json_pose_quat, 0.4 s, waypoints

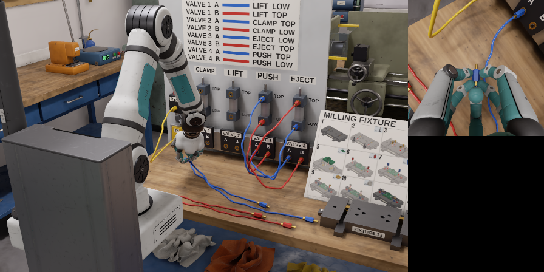R 604 143 85, 36 36 -86, 10 -93 -35, 21, tips 0 -24 147, 23 -7 147, 5 10 145, 12 -17 93, -11 -2 145. Base. Camera -719 -664 799, 81 45 -38, 47 -88 -3
{"arm": {"position": [0.604, 0.143, 0.085], "rotation": [0.185, -0.965, -0.017, -0.187], "gripper": 0.021, "thumb": [0.000, -0.024, 0.147], "index": [0.023, -0.007, 0.147], "middle": [0.005, 0.010, 0.145], "ring": [0.012, -0.017, 0.093], "little": [-0.011, -0.002, 0.145]}, "base": [0.000, 0.000, 0.000]}

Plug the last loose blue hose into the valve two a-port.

{"arm": {"position": [0.668, 0.119, 0.088], "rotation": [0.115, -0.940, 0.173, -0.270], "gripper": 0.018, "thumb": [0.000, -0.024, 0.146], "middle": [-0.005, 0.004, 0.139], "ring": [0.012, -0.017, 0.094], "little": [-0.001, 0.003, 0.139]}}
